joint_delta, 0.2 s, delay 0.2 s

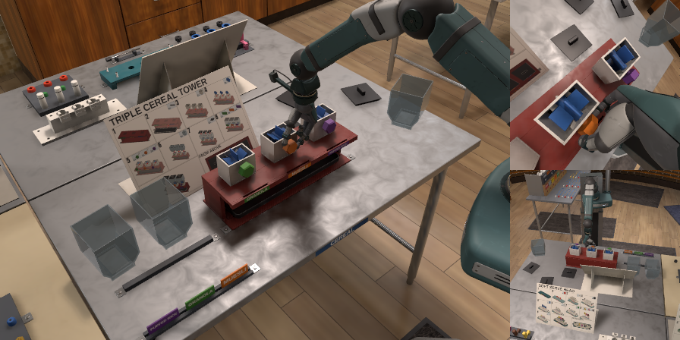R joints 10 54 78 49 95, 651 -74 971, 13 58 -80, -23 -77 -60, 27, tips 15 17 124, 15 75 125, 7 43 68. Torso joints 763. Base. Camera 106 841 1811, 45 -60 -66, -82 -57 -4

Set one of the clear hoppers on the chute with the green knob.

R498436571492500501t500500500i500501500m500500505 B500500500
